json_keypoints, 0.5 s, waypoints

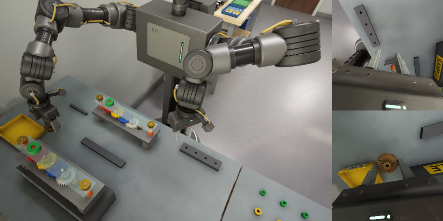R 650 -221 74, 4 0 -100, -1 100 0, 58. L 459 278 183, 0 0 -100, 86 -51 0, 40. Base. Camera 880 427 774, -60 -32 -73, -53 84 7
{"right": {"points": [645.4, -220.1, 193.9, 650.1, -259.5, 74.1, 649.6, -181.6, 73.8]}, "left": {"points": [458.9, 277.9, 303.2, 484.4, 262.8, 183.2, 433.2, 293.3, 183.2]}, "base": [0.0, 0.0, 0.000]}

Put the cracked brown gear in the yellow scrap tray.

{"right": {"points": [698.0, -337.0, 198.0, 711.6, -372.7, 79.2, 712.0, -304.6, 78.3]}, "left": {"points": [458.9, 278.1, 303.2, 484.4, 263.0, 183.1, 433.2, 293.5, 183.2]}}
